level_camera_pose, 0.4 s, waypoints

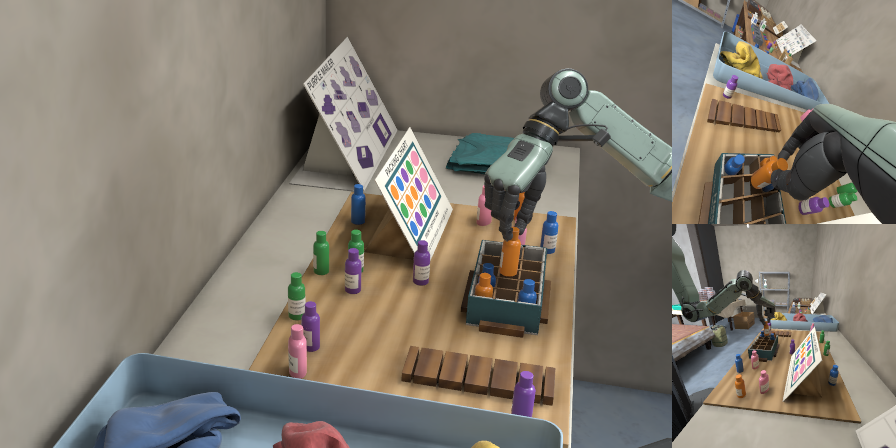R 319 721 1365, -4 100 -4, -74 -5 -67, 5, tips 19 38 148, 21 72 149, 8 54 76, -13 51 68. Base. Camera 908, 0 46 89, 100 0 0
R580680591496600496426495433005t500500500i500500500m500500500r500500500 B500500500

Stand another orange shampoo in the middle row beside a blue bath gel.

R580693591496600497426495433000t501511497i502490497m500499501r500500501
